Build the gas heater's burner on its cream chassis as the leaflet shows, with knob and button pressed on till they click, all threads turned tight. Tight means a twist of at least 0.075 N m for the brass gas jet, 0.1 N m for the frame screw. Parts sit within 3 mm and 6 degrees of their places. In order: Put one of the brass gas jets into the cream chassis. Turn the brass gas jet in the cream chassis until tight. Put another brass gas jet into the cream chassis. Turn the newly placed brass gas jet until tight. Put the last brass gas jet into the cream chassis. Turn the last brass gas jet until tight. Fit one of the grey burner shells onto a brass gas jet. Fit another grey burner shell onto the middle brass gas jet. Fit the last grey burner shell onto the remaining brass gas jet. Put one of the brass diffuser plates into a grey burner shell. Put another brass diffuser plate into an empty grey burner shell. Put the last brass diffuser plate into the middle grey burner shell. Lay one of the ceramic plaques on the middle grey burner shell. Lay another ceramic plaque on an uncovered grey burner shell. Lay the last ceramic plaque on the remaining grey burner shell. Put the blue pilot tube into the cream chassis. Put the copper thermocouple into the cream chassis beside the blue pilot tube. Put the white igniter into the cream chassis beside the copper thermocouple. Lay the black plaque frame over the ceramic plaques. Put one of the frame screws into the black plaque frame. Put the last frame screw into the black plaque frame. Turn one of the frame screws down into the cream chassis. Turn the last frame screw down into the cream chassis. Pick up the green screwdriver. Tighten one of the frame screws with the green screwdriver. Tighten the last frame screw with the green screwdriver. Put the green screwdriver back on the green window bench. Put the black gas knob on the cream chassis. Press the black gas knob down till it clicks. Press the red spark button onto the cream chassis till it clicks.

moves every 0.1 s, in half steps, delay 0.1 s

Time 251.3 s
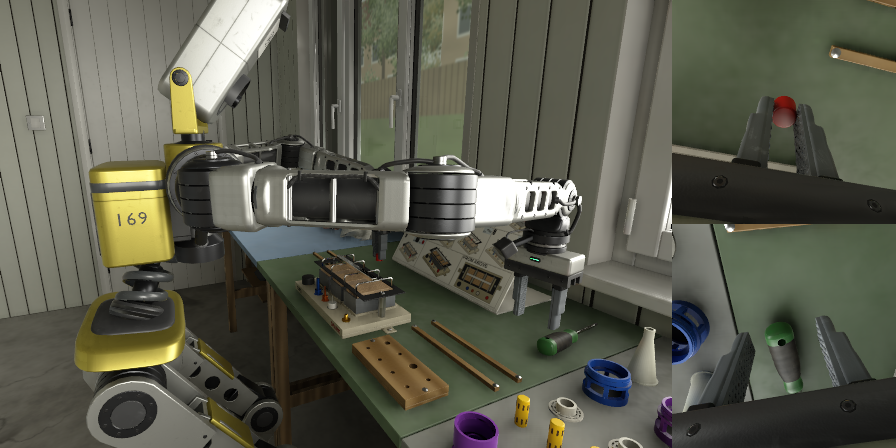C513 R588581408500600500445500584053e531520364 L530583509501600500458500591019e467514540

L467432406
L465448397
L465458390
L464468388
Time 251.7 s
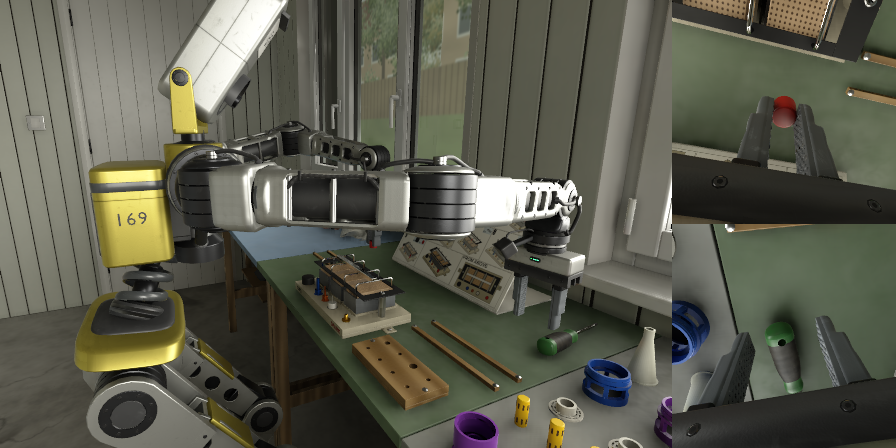C513 R588581408500600500445500584053e531520364 L523570489500600500458500591019e469505537

L463474385
L461484384e534476440
L463492385
L463504385
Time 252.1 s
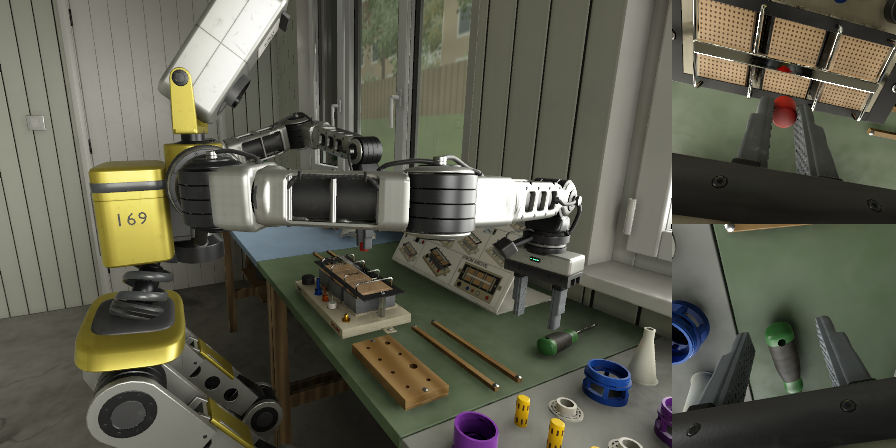C513 R588581408500600500445500584053e531520364 L516565464500600501458500591019e476500526

L463514385
L465534390
L469554402
L476574433
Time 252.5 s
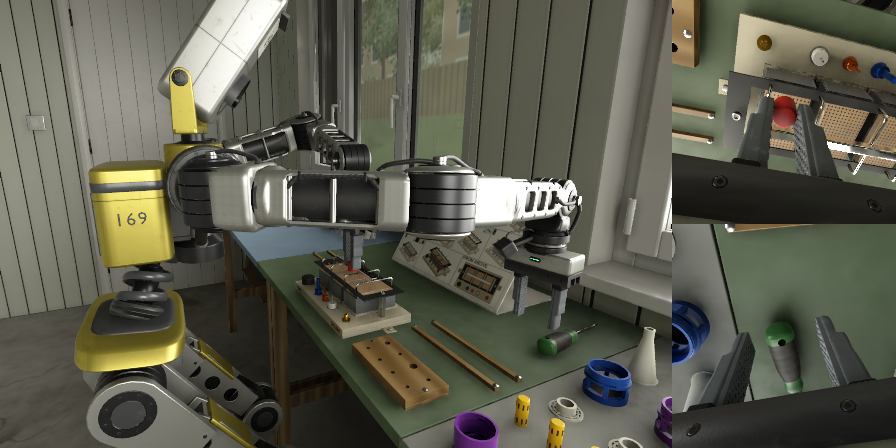C513 R588581408500600500445500584053e531520364 L508570441500600501458499591019e483500509

L486582463
L495570485
L499548497
L500524500
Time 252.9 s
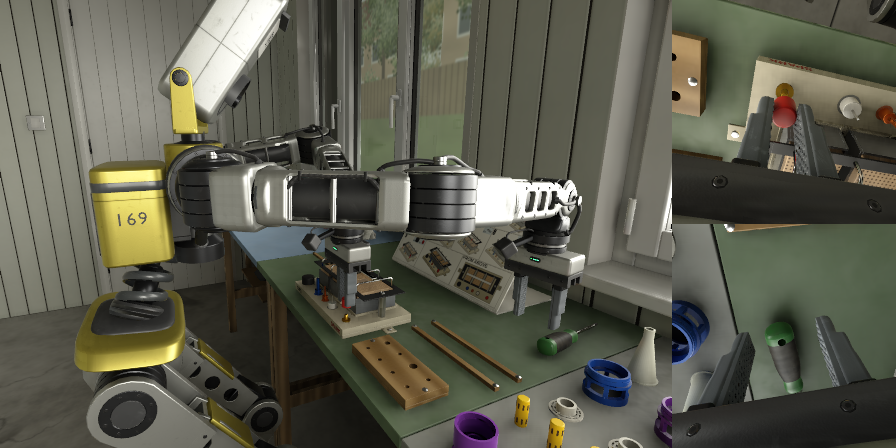C513 R588581408500600500445500584053e531520364 L506585433500600500458500591019e488508500

L502508501
hold
hold
L499500502
L499502502
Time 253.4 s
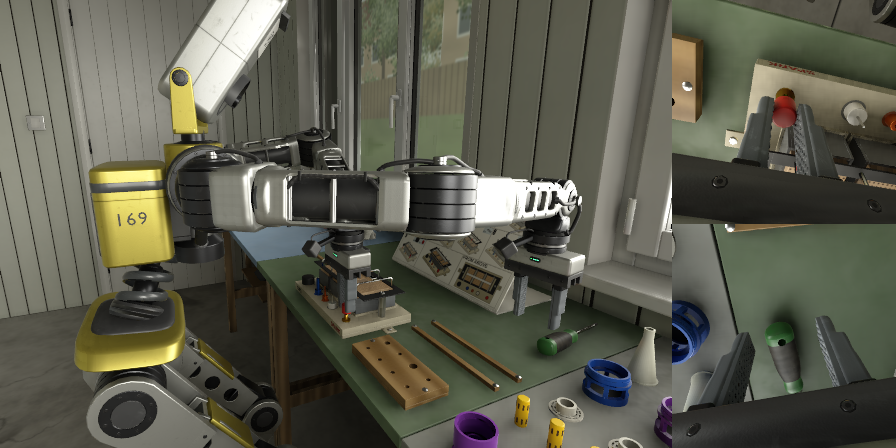C513 R588581408500600500445500584053e531520364 L506587433500600500458500591019e488510499

L499504502
L500506500
L500510500e500494494
L500512500e501496492
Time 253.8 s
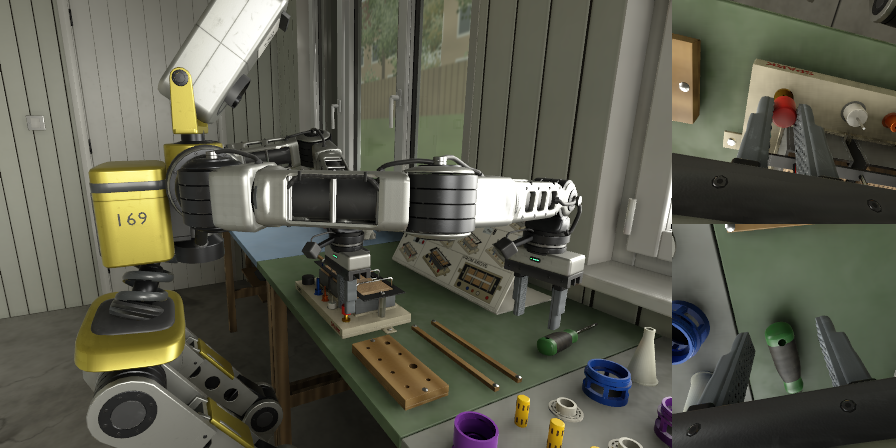C513 R588581408500600500445500584053e531520364 L506588433500600500458500591019e488510499

L500510500e501504498
L500512500
L500510500
L500506500
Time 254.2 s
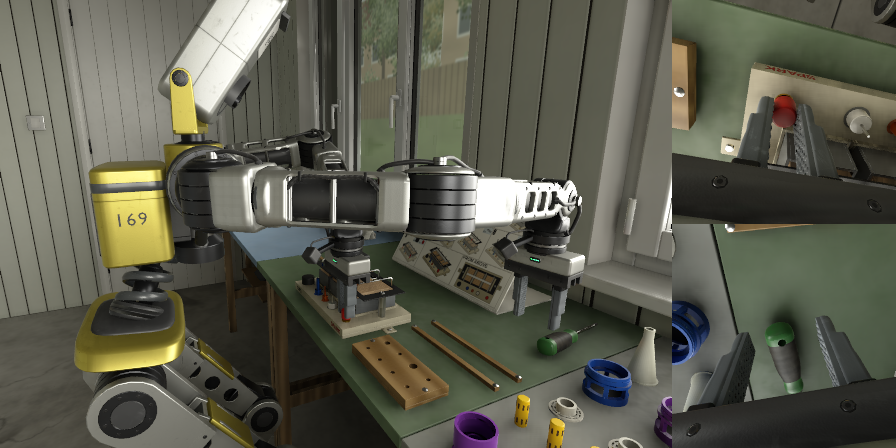C513 R588581408500600500445500584053e531520364 L505591433500600500458500591019e488510499

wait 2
L500506500
L500510500
L500514500
L500518500
L500522500
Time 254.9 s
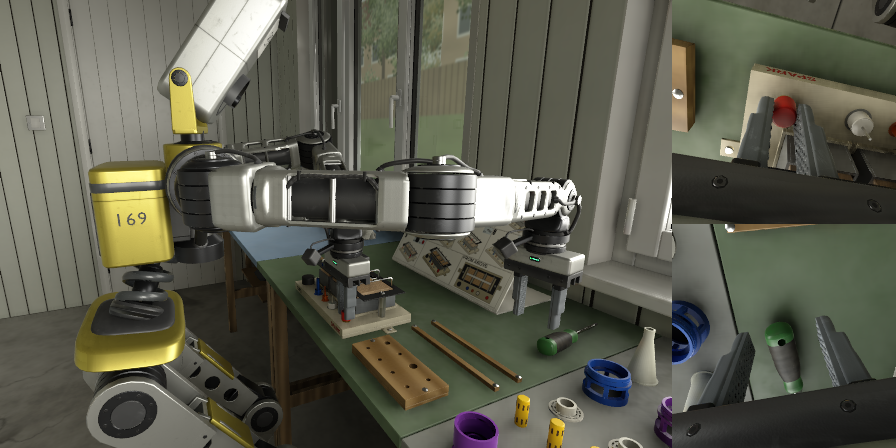C513 R588581408500600500445500584053e531520364 L505591433500600500458500591019e488511498

L500524500
L500524500
hold
hold
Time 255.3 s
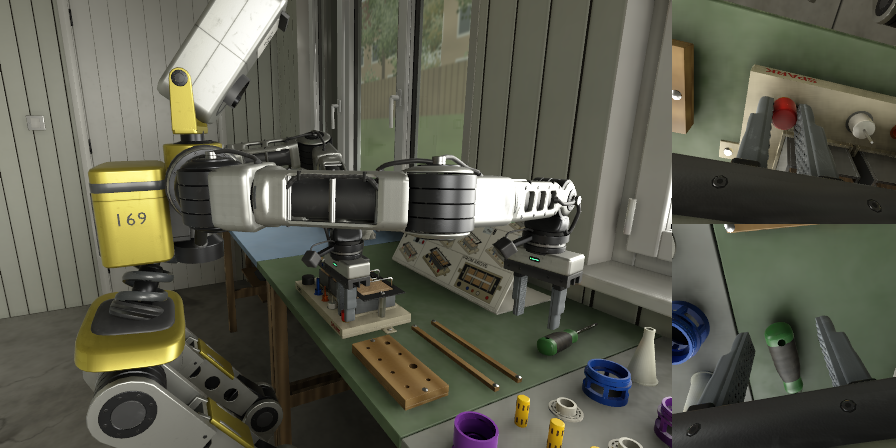C513 R588581408500600500445500584053e531520364 L505592433500600500457500590019e488511498

hold
L500512500
L500508500
L500502500
L500496500
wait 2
L500500500
hold
